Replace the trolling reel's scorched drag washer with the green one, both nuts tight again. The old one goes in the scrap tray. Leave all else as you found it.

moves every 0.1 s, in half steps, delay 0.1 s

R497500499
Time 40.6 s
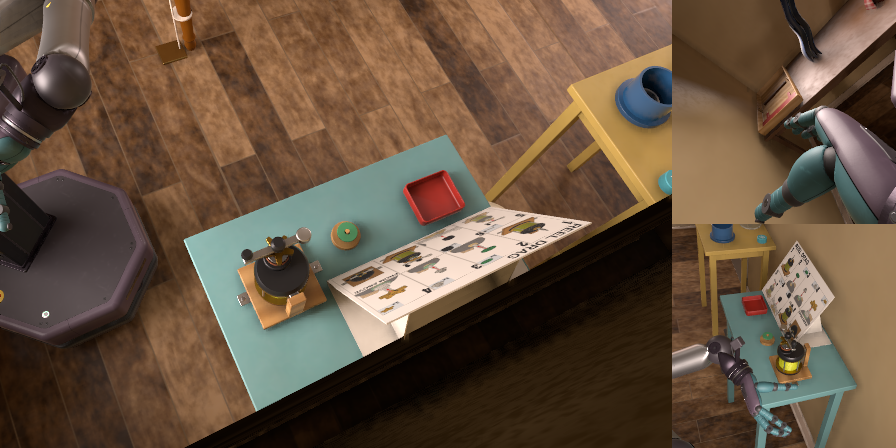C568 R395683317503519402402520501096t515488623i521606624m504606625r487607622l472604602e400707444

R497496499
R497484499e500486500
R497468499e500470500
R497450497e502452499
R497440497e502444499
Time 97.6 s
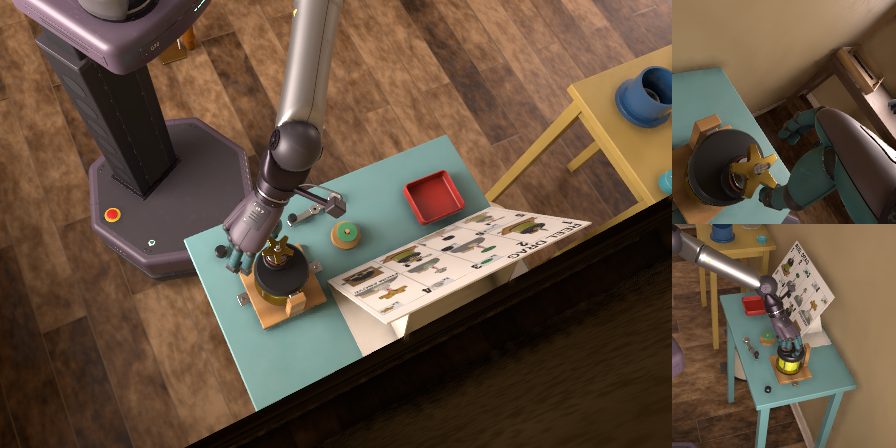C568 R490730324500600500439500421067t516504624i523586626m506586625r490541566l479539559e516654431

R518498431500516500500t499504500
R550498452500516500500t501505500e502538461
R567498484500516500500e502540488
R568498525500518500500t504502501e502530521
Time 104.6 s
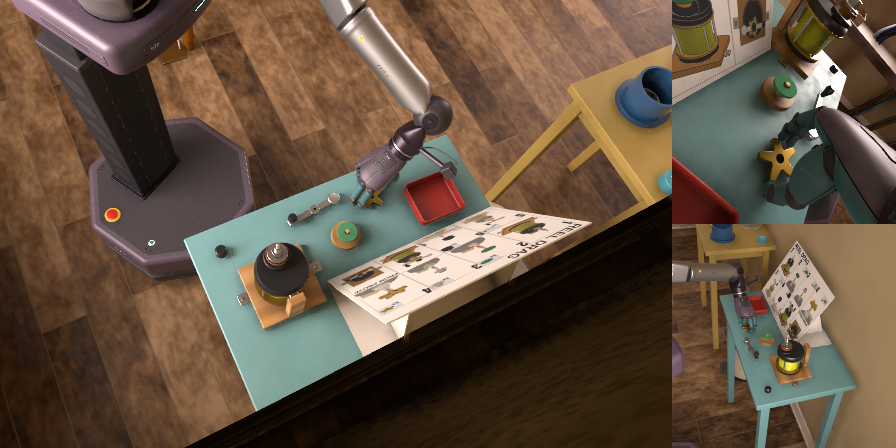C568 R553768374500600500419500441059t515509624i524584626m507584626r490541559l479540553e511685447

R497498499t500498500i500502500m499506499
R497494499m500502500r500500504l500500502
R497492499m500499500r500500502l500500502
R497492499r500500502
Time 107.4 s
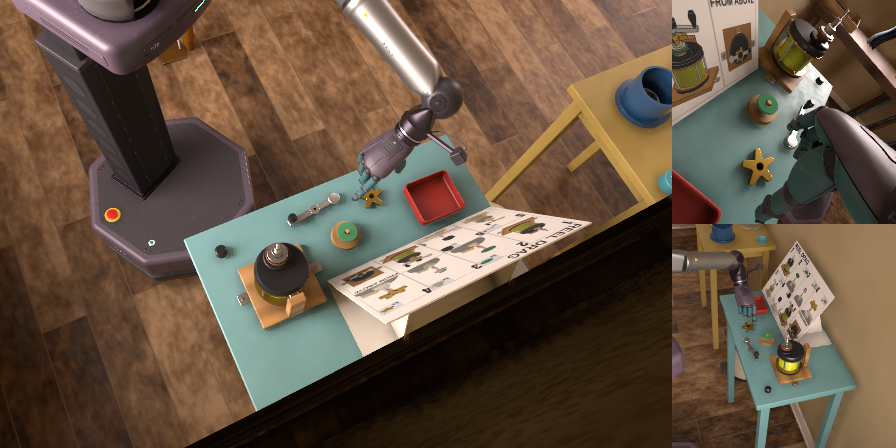C568 R553753374500600500419500441072t515488623i515605624m506543576r490541566l479539560e512676451

R479462485491500493500e492496529
R458440469485500489500t500514501i500487501
R436424452479500485500t500511500i500487500
R419420435476500482500t500514500i500487500
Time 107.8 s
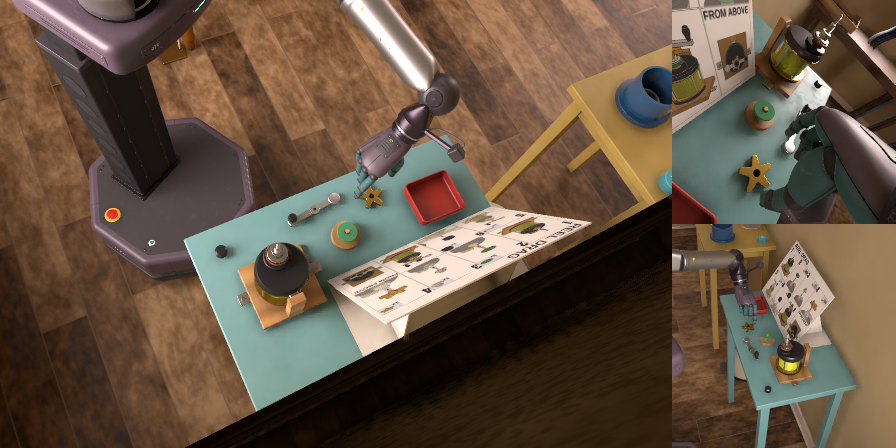C568 R549748371504600495419500441049t515504624i515592625m506543575r490541566l479539560e510675457

R407420427472500479500t500513500i500488500e480484553
R403422422472500479500t500511500i500488500e482486546
R400424421470500479500t500501500i500496500e484490536
R399424419470500479500t501504499i501494499m500500499r500500499l500500499e489490526
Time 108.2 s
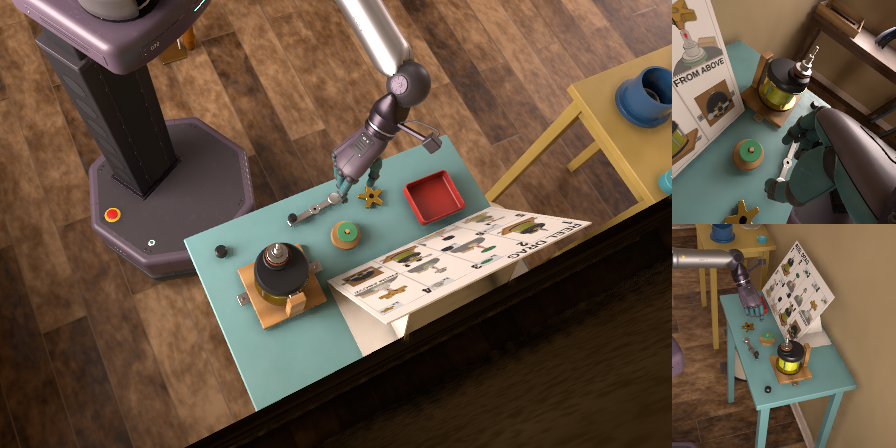C568 R536735359515597481420501440027t515518625i515576625m506543575r490541566l479539560e507671465

R397424420470500479500t500501500i500495500r500499500l500501500e491490521
R397426420470502479500t500503500i500496500l500500501e497490508
R397426418470502479500t500503500l500500501e502486499
R396430416470502479500t500504499i500496499
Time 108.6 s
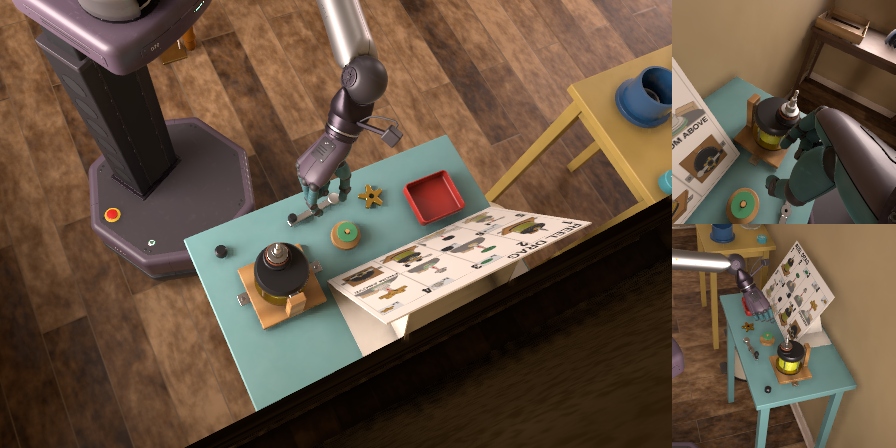C568 R521723346526591466420501440023t515520624i515572625m506543574r490540566l479539560e507669467

R395436415470500478500t501512498i502488498m500500498r500501498l500500497
R403468424473500481500t500503500i500497500m500500501r500501499l500500499
R423520440476500484500t500509499i501492499m500500499r500501498l501500498
R445564459483502490500t499495501i499507501m500500502r500500501l501500501e512530470
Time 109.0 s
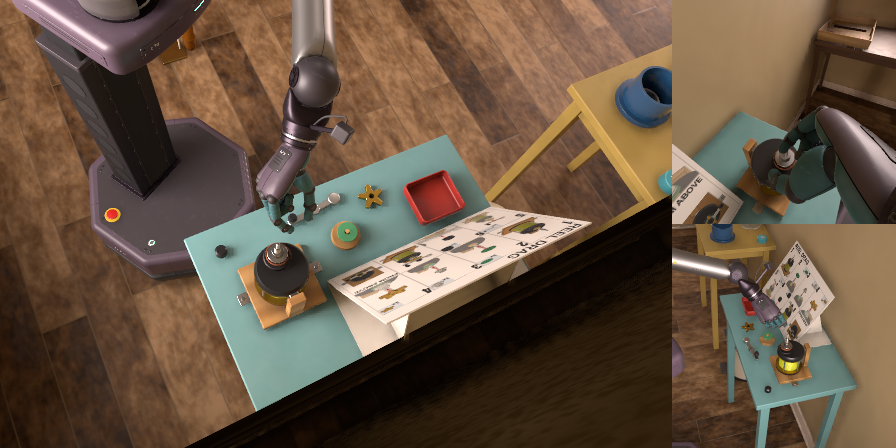C568 R506715332536581453420501440012t516527623i516565624m506543573r490540565l478539558e509663462

R470590478e506554483
R484592491i499507501
R493580498l500500501
R496558500
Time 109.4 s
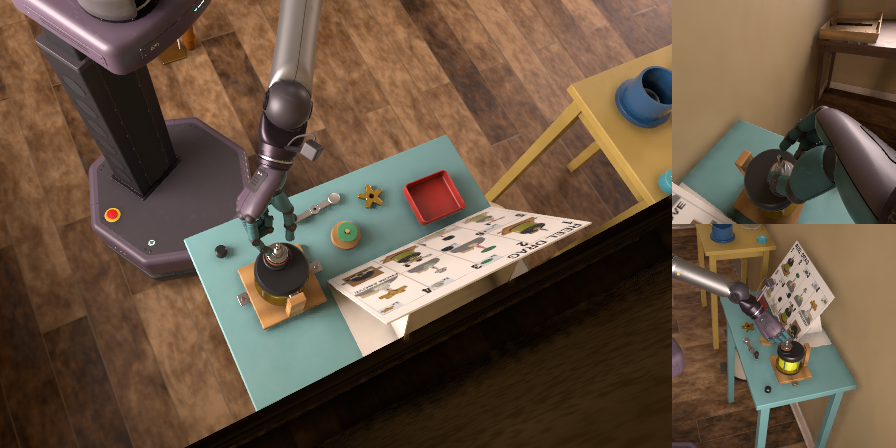C568 R501728328538577449420500441018t515524624i515570625m506543574r490540566l479539559e510671459

hold
hold
hold
Rt500512500i500489500
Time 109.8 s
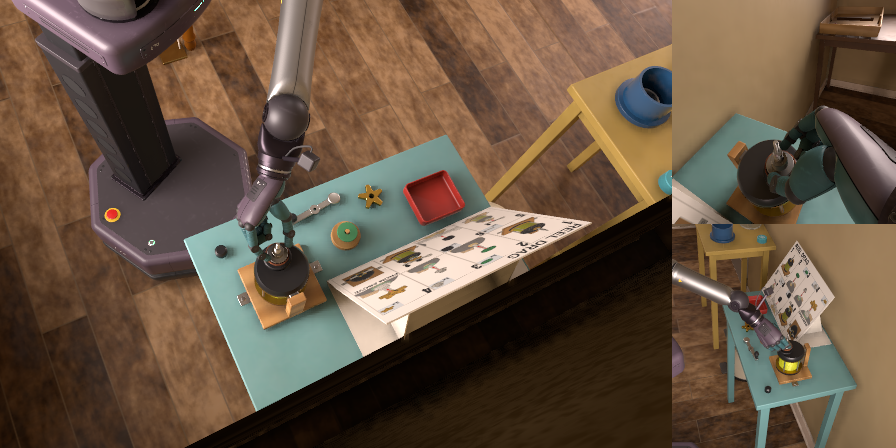C568 R501733328538577448419500441019t515523624i515571625m506543574r490540566l479539560e510673458

hold
Rt500503500i500495500
Rt501505498i501494498m500500499r500500499l500500499
Rt501513496i502487495m500500497r500500497l500500497
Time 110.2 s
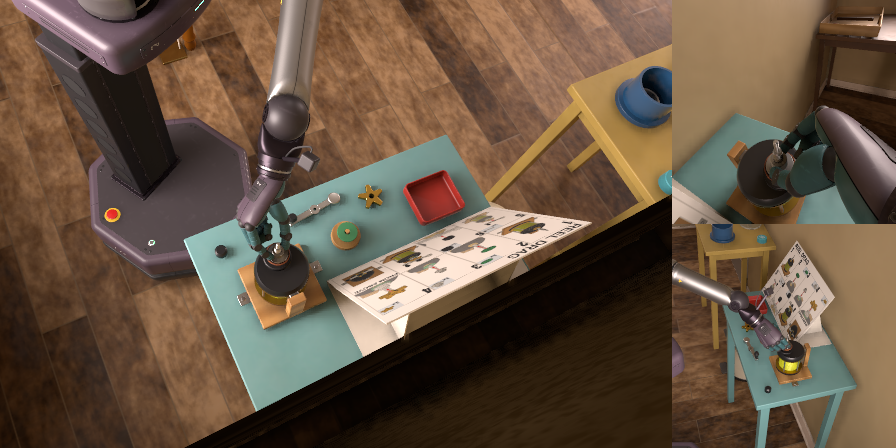C568 R501733328538577449419500441009t515530625i515564626m506543574r490540566l479539560e510673458

Rt502521493i503479492l501500497
Rm500500497r500500497
Rm500500497r500500497l501501498
Rm500500497l501500498
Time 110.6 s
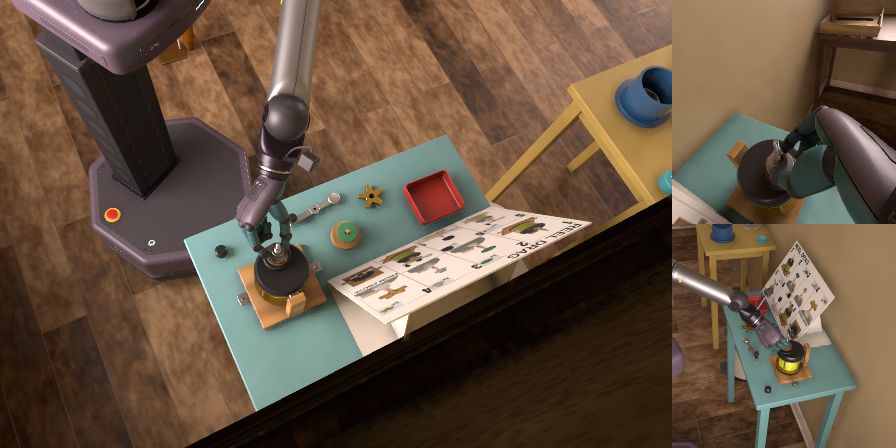C568 R501733328538577449419500441008t515531624i515564625m507544570r490540562l479540555e510673458

Rm500500497r500500497l500500498
Rm500500497r500500497l500500498
hold
Rm500500497r500501497l500501498
Re502492499
Rm500500497l500501498e507468491
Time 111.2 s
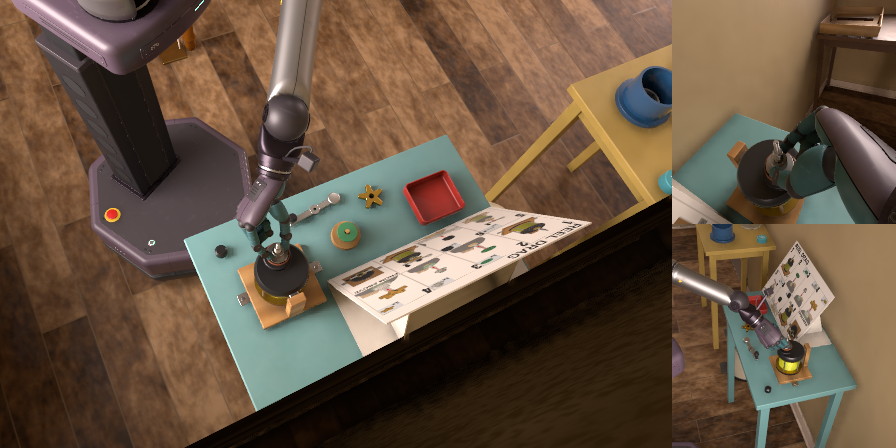C568 R501733328538577448420500441008t515531624i515564625m507544566r490541558l478540553e510673458

Re512442480
Rm500501498r500501499l500501499e514428475
Re511426468
R497484499e508422476
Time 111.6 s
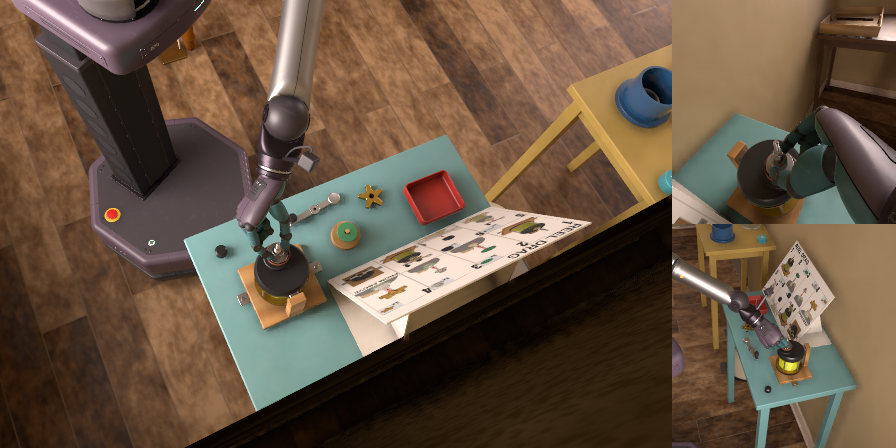C568 R501733328538577449419500441008t515531624i515564625m507545563r490542557l478541551e512663455

R497458499r499501499e500430485
R496424501
R493396505t502520493i503481493r500501499
R484402524500498500500
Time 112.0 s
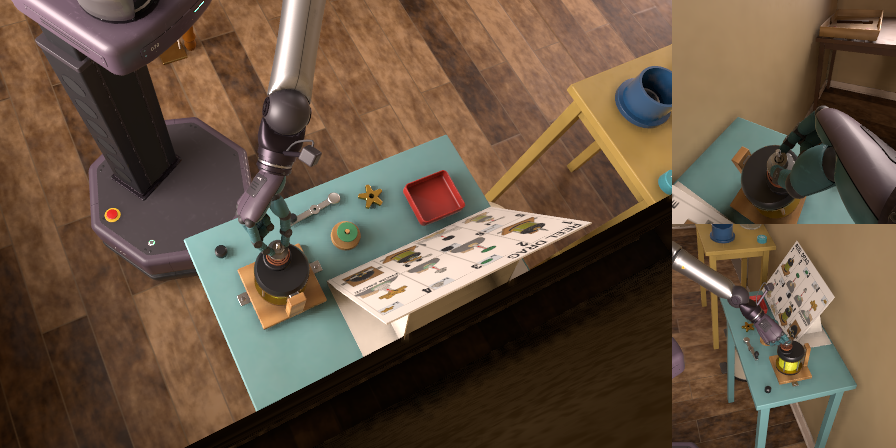C568 R501724329538577449420500440006t515533624i515562625m507545563r490542556l478542551e511652454

R465434553
R457492571500496500500
R456550569500494500500
R463596553
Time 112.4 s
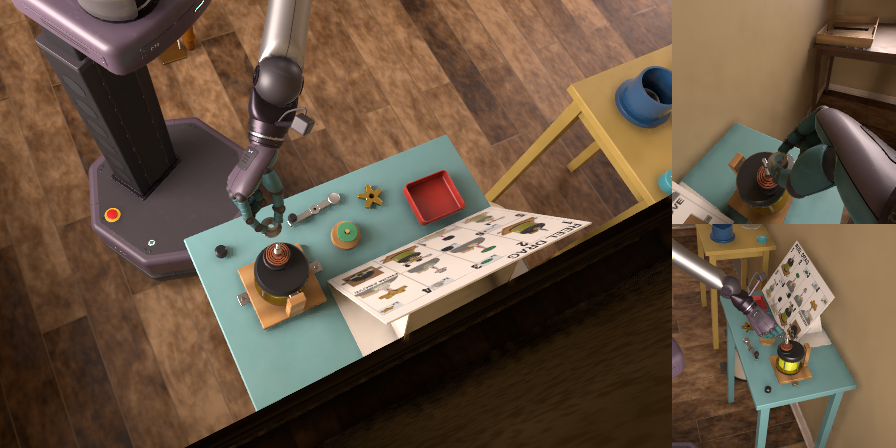C568 R497719338539577449421500439006t515533624i515562625m507545563r490543556l478542551e507642461

R471620540500496500500e513418376
R480630531500496500500e524462364
R488632529499494498500e532518384
R492634524499492498500e536568417
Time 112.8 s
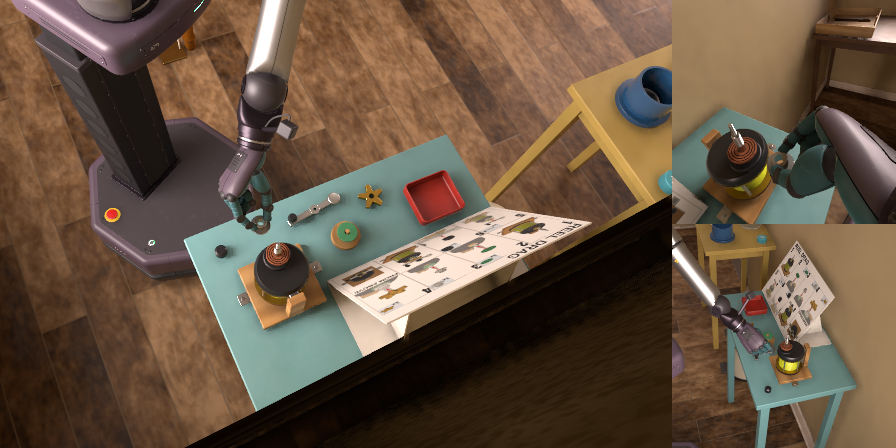C568 R493739343540577450422499437006t515533624i515562625m507545563r490543556l478542551e510634442

R493632520e533594437
R493622514501494497500e528598452
R490608508502496499500e521594466
R493586503
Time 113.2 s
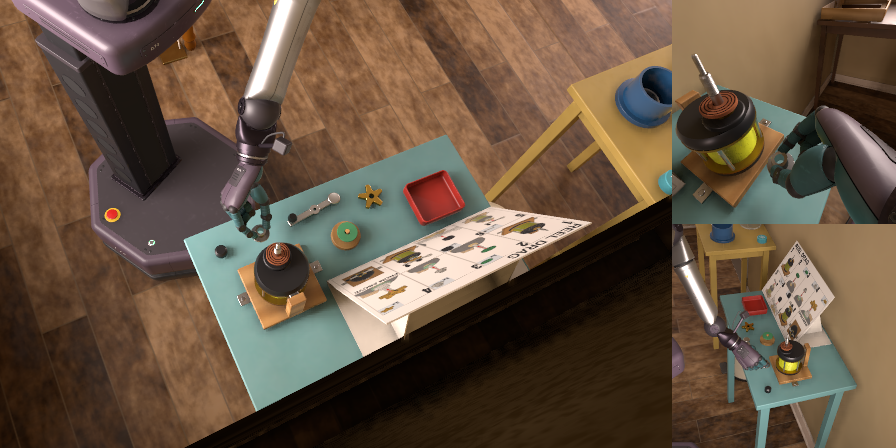C568 R492759346542576451425500434006t515533624i515562625m507545563r490543556l478542551e515649433

R494566502
R496542501t501510497i501490497
R496524500t501500500i500499500
R497510499t500498500i500502500
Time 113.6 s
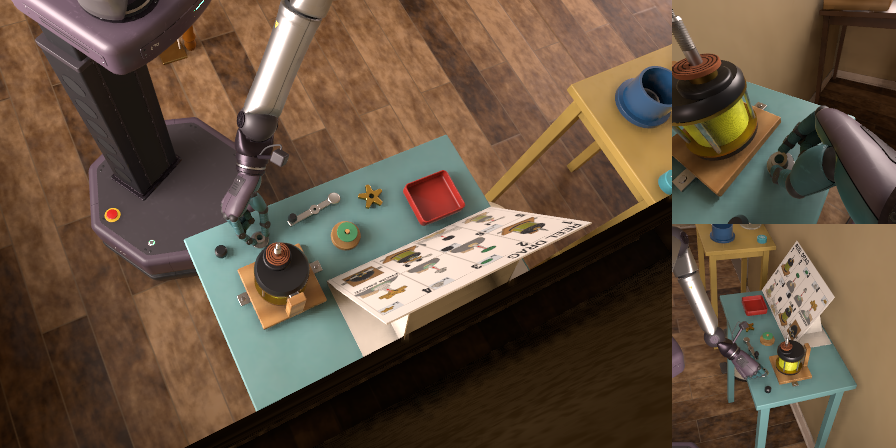C568 R492767346542577452425500434007t515532624i515563625m507545563r490543556l478542551e516657432

Rt500496500i500504500
Rt499493500i500508500m500500502r500499502l500499501
Rt500492500i500509500m500497504r500498506l500499503
Rt500495501i499510501m500498508r500498506
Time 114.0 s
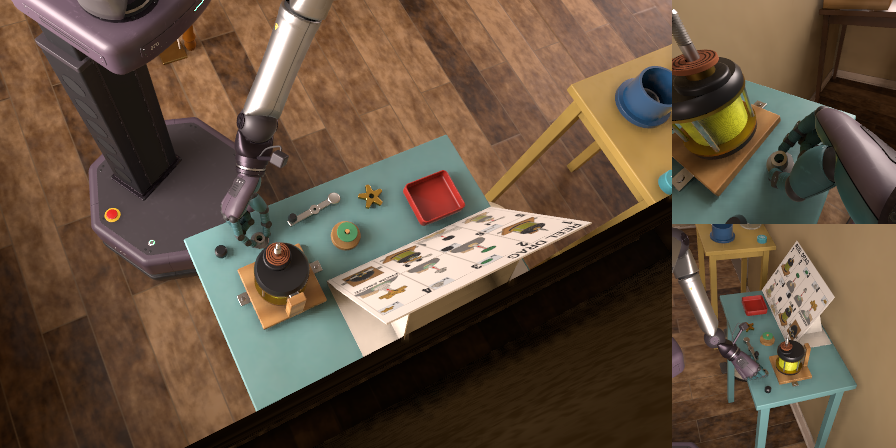C568 R492768346542577452425500434016t515525624i515569625m507544565r490541558l478541552e516657431

Rt500498500i499503500m500499507r500498504l501499505
Ri500499500m499501506r500500504
Rm499501504r500500504l500500503
Rl500500502
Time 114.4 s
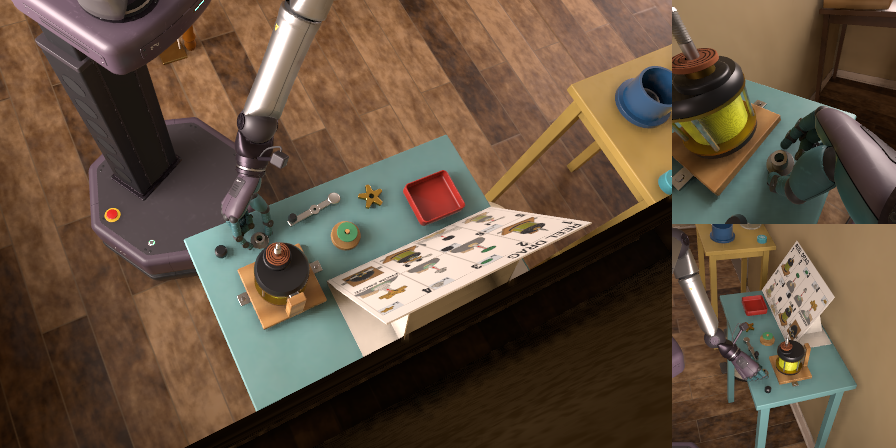C568 R492768346542577452425500434019t515523624i515572625m506543573r490540564l478540557e516657431

Rl500500502
hold
Rr500500501
Rl501499501
R498484501t500489500i499510500
R498458501
R497424499
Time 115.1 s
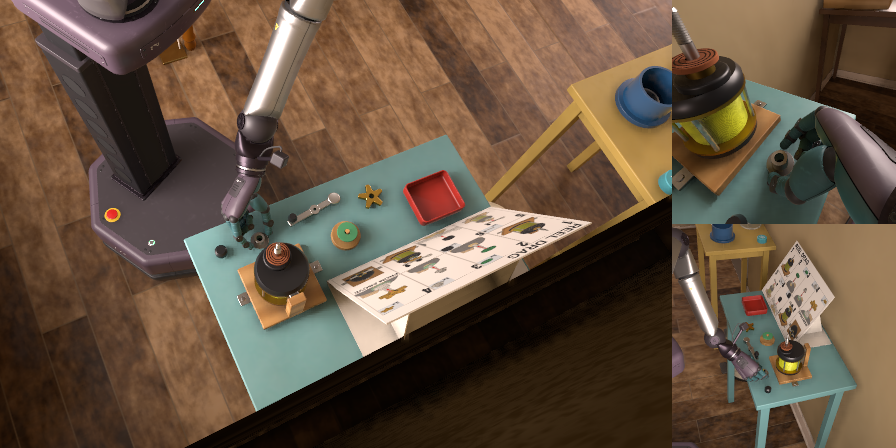C568 R492767346542577452425500434026t515519624i515576625m506543574r490540566l479539560e516655432

R498396494500502500500i500503500e484406524
R501378491500504500500e475394536
R504368488500506500500e467392552
R505364485499506498500e462402562
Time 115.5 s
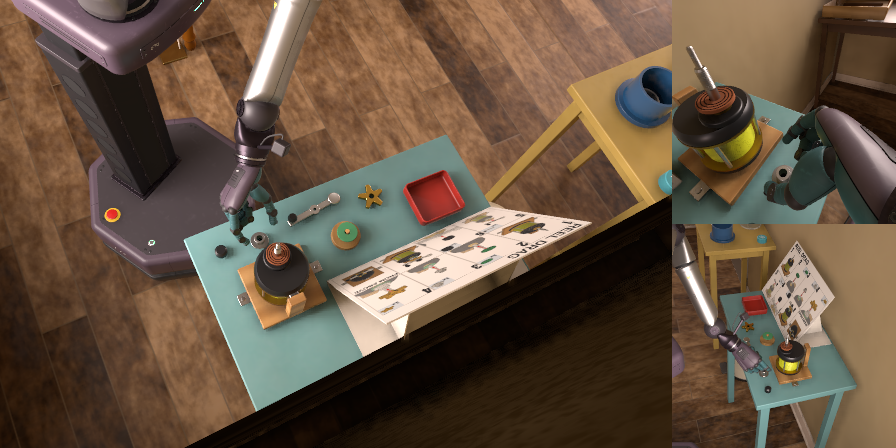C568 R492751345542577451424500435035t515513624i515581625m506543574r490540566l479539560e512639436

R505362481500506500500e460430583
R506370476500506500500e469502628
R514380471499506498500e478566646
R521390466e488592621
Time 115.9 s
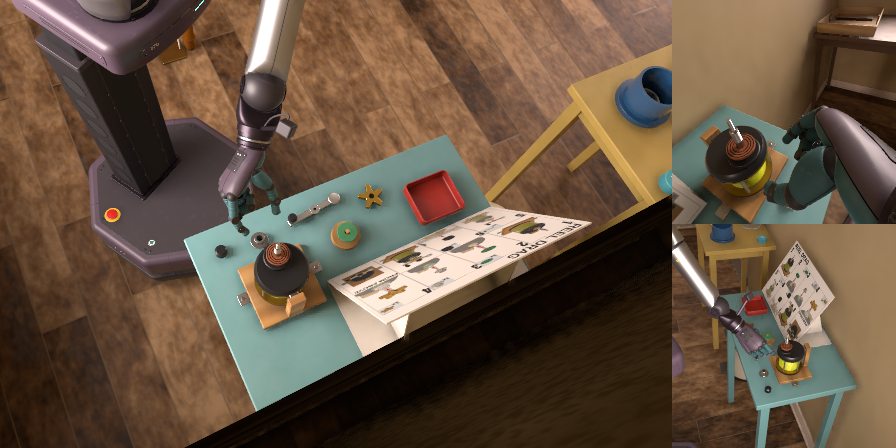C568 R493730342539577450422500438035t515512624i515581625m506543574r490540566l479539560e507634453

R534412446499504498500e504586559
R540444428499504498500e519574499
R535506430500504500500e529570465
R523560450500504500500
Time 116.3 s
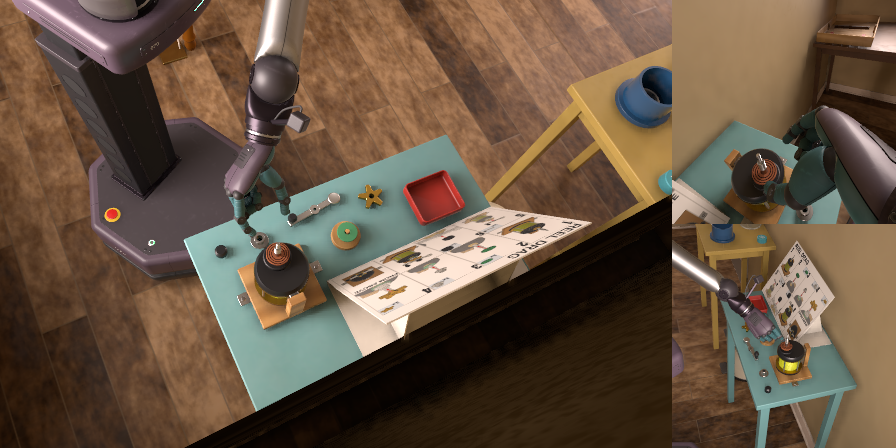C568 R499717333539577449420500440035t515512624i515581625m506543574r490540566l479539560e509647458

R509592475
R501598491
R497584497
R497566499
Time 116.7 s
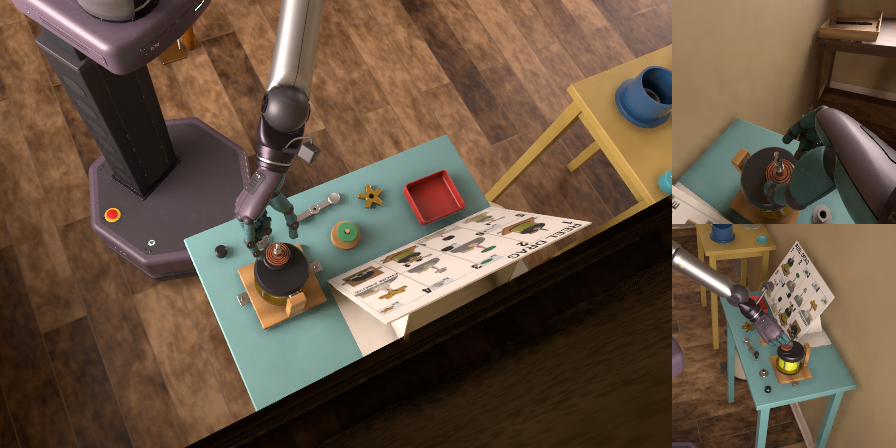C568 R501730329538577449420500441035t515512624i515581625m506543574r490540566l479539560e512656452

R497540499
hold
hold
R496502500t500507500i500494500
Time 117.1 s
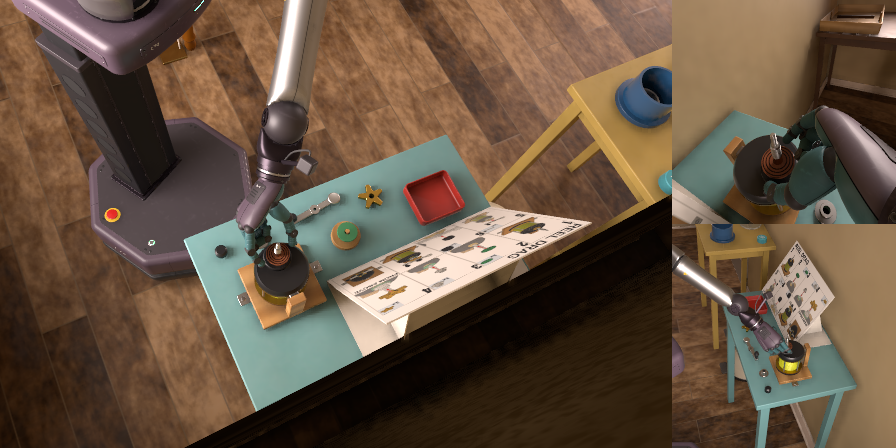C568 R501737329538577448420500441035t515512624i515581625m506543574r490540566l479539560e513659451

Rt500503500i500498500
Rt501508500i501493500m500500499r500500499l500500499
Rt500504500i500495500m500500501r499500500l499500500
Rl499500500
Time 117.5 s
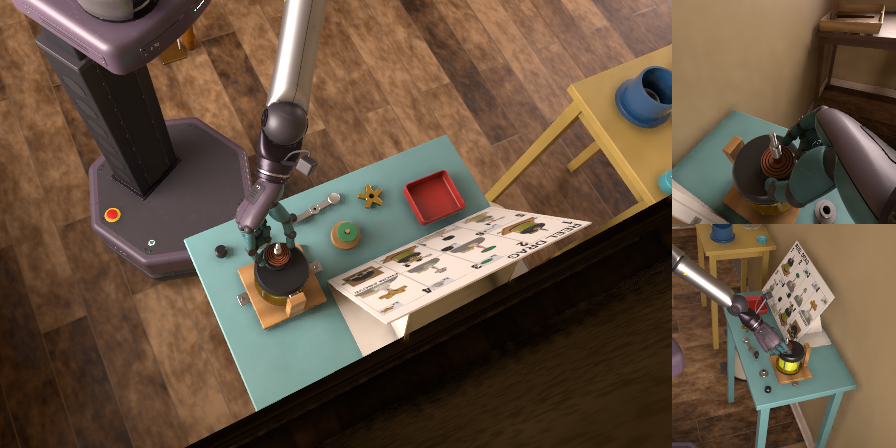C568 R501737329538577448420500441027t515518624i515577625m506543574r490540566l479539559e513659451

Rt500503500i500496500m500500501l500500501
Rt500499500i500499500l501500500
Rt501506499i501493499m500500499r500500499l501500499
Rt501512498i502487498m500500497r501500497l501500497
Rt501517497i502484497
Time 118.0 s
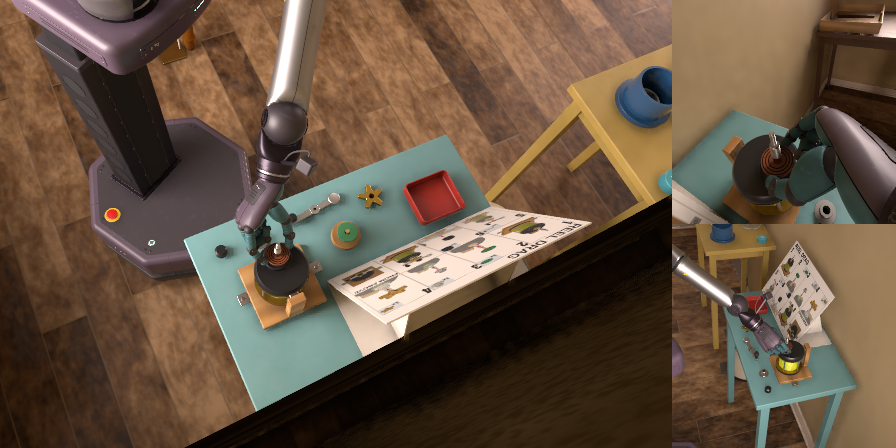C568 R501737329538577449420500441023t515520624i515573625m506543574r490540566l479539559e513658451

Rm500500497r500500497l501500497
Rt501518496i501483496m500500497r500500497l501500497
Rm500500497r500500497
Rm500500497r500500497l500500498
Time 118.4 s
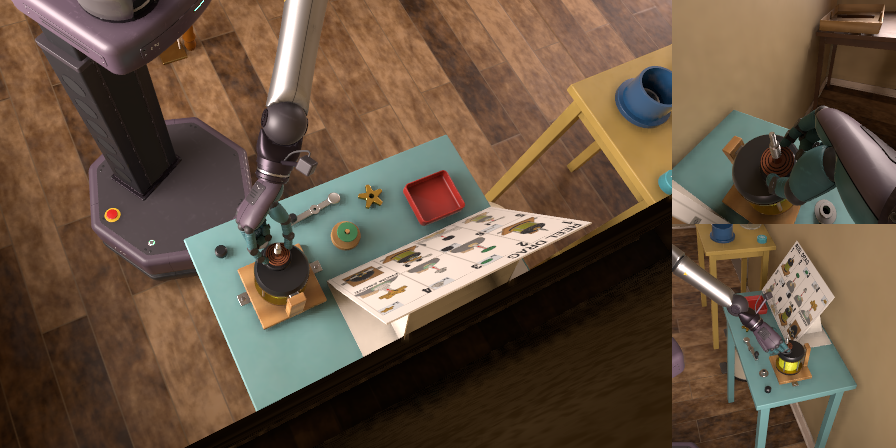C568 R501737329538577449420500441021t515521624i515572625m506543570r490540562l479539555e513658451

Rm500500497r500500497l500500498
hold
Rm500500497r500501497l500501498
R497494499
R497470499
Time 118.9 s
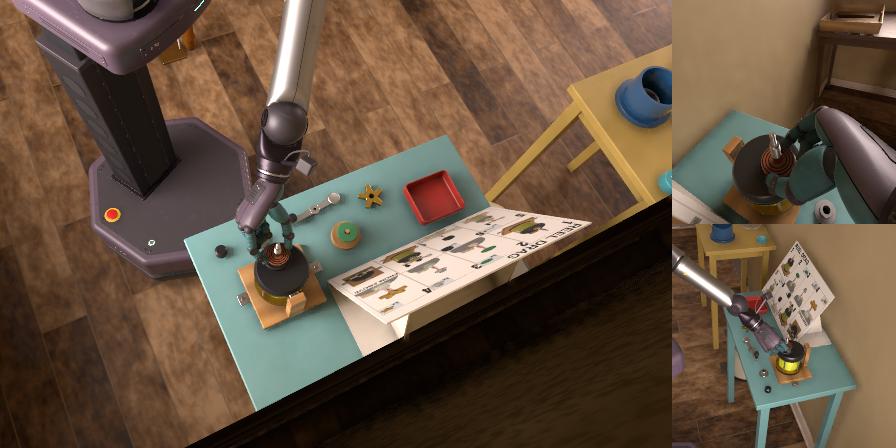C568 R501737329538577449420500441021t515521624i515572625m506543566r491540558l479540552e513658451

R497436499m500501498r499501499l500501499
R497400499e488458529
R501380502e483454539
R526392516503496503500m500501499r500502499l500501499
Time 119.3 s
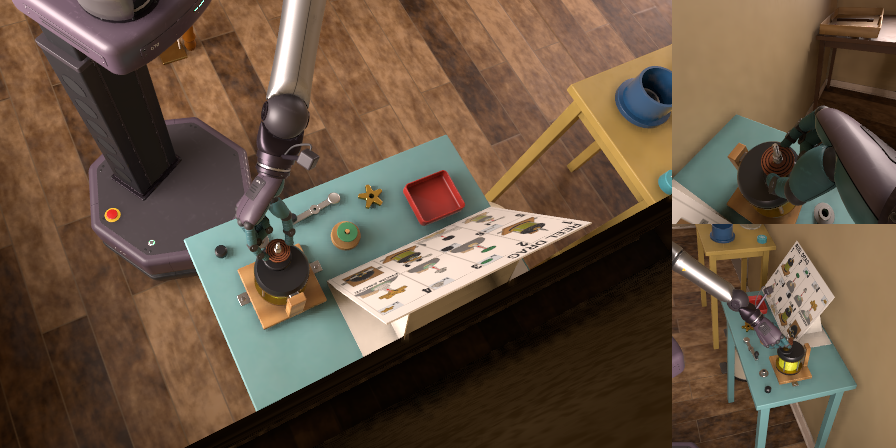C568 R501727328538577448420500441022t515521624i515572625m506544563r490541557l478541551e511652454

R558418533504492505500
R588464549507488508500
R607504559508486510500
R617532561508484510500
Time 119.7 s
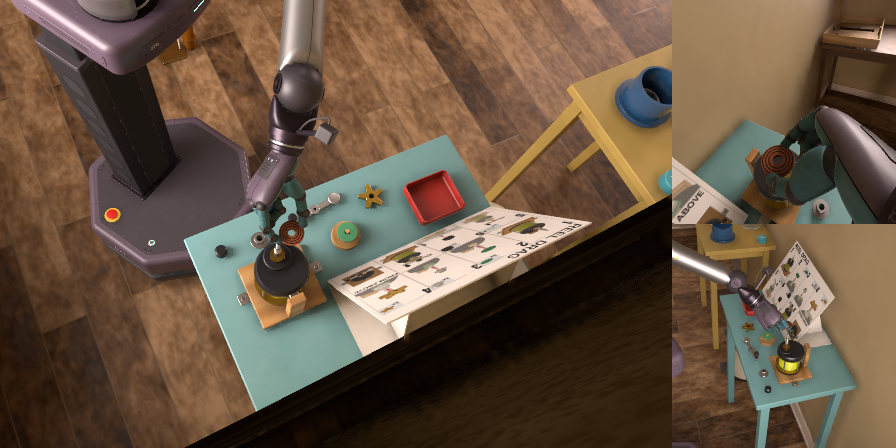C568 R511715334538579452422500437022t515521624i515572625m506545563r490543556l478542550e508654464

R619546562508484510500e484568541
R620550564508484510500
R618552565508484510500
R620552564508484510500
